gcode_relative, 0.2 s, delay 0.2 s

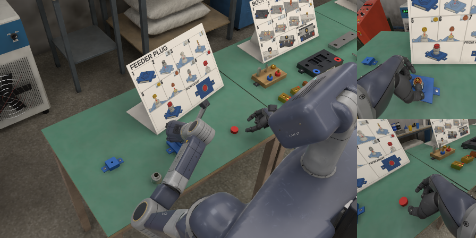R 461 -313 52, 54 46 -71, 65 -76 0, 27, tips 16 18 124, 15 76 125, 6 43 75, -10 40 66, -21 39 59. L 570 -68 65, 26 -45 -85, -86 -51 0, 18, tips 17 -24 107, 17 -70 108, 6 -44 74, -10 -40 65, -21 -39 59. Base. Camera -155 479 1051, 57 -42 -71, -59 -81 0

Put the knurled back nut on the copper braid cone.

T1 G91 G1 X0.0 Y0.0 Z0.0 A0.0 B0.0 C0.0 S27.1
T2 G91 G1 X-0.5 Y0.3 Z1.5 A0.0 B0.0 C0.0 S18.4
